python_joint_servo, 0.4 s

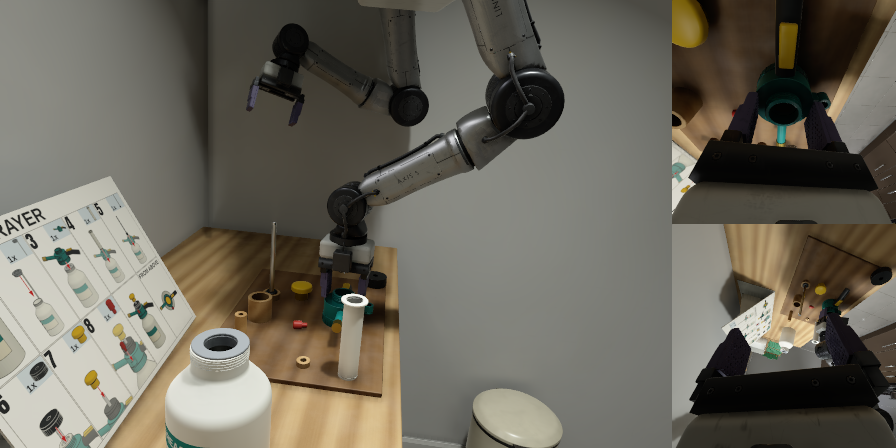R joints -22 14 -1 140 34 -100 -90, 262 -195 375, 16 39 -91, -92 -27 -28, 94. L joints -37 -5 -16 91 -16 -57 94, 79 103 72, -1 0 -100, -97 26 1, 59. Torso joints 707. Base. Camera 134 919 450, -3 -96 -29, -100 1 8
right.servo_j([-0.381, 0.239, -0.024, 2.435, 0.597, -1.752, -1.575])
right.gripper.move(0.094)
left.servo_j([-0.643, -0.090, -0.272, 1.581, -0.278, -0.995, 1.633])
left.gripper.move(0.059)
torso.move(0.707)
base.move(0.000, 0.000, 0.000)

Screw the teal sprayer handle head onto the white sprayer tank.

left.servo_j([-0.638, -0.091, -0.270, 1.568, -0.277, -0.986, 1.634])
left.gripper.move(0.030)
